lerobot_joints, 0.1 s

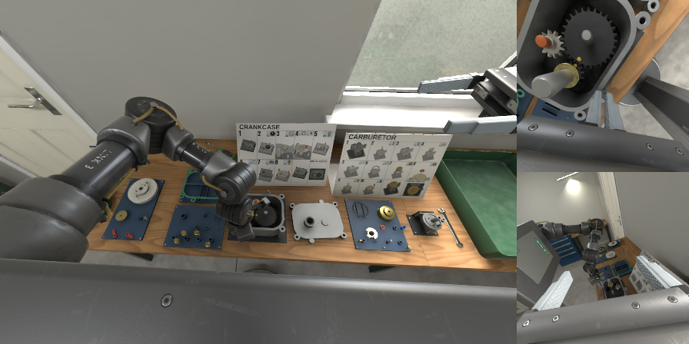R joints 37 71 -1 120 -57 48 -96, 410 -291 549, 10 97 -24, 99 -13 -8, 110. L joints 77 5 -118 120 -66 -30 -49, 318 54 93, 4 -10 -99, -94 -34 0, 7. Torso joints 875. Base. Head 3 56. Camera 120 3 751, 56 3 -83, 5 -100 0
{"right_j1.pos": 36.6, "right_j2.pos": 70.6, "right_j3.pos": -0.6, "right_j4.pos": 119.7, "right_j5.pos": -57.0, "right_j6.pos": 48.1, "right_j7.pos": -95.6, "right_grip.pos": 100, "left_j1.pos": 76.8, "left_j2.pos": 5.2, "left_j3.pos": -117.6, "left_j4.pos": 119.8, "left_j5.pos": -65.8, "left_j6.pos": -29.7, "left_j7.pos": -48.8, "left_grip.pos": 6, "t1.pos": 875.1, "forward.pos": 0.0, "left.pos": 0.0, "turn_left.pos": 0.0, "pan.pos": 2.9, "tilt.pos": 56.1}

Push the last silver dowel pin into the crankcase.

{"right_j1.pos": 37.5, "right_j2.pos": 70.4, "right_j3.pos": -1.3, "right_j4.pos": 119.4, "right_j5.pos": -57.3, "right_j6.pos": 48.1, "right_j7.pos": -95.7, "right_grip.pos": 100, "left_j1.pos": 75.4, "left_j2.pos": 5.5, "left_j3.pos": -118.2, "left_j4.pos": 118.0, "left_j5.pos": -64.9, "left_j6.pos": -30.3, "left_j7.pos": -50.9, "left_grip.pos": 0, "t1.pos": 874.2, "forward.pos": 0.0, "left.pos": 0.0, "turn_left.pos": 0.0, "pan.pos": 2.9, "tilt.pos": 56.0}
